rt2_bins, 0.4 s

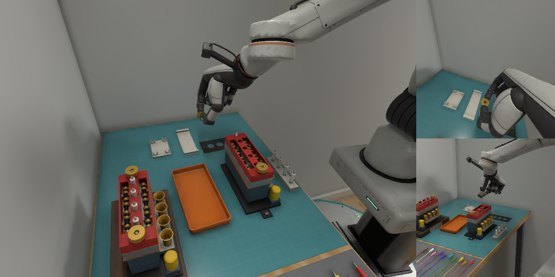R 639 -117 115, 35 2 -94, 7 -100 1, 8, tips 25 45 154, 25 86 156, 9 63 89, -15 60 80, -31 59 72. Base. Camera 713 451 462, -13 -80 -59, -99 15 1

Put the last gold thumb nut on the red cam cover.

0 83 180 143 128 128 202 255 128 128 128 128 128 128 128 128 128 128 128 128 128 128 128 128 128 128
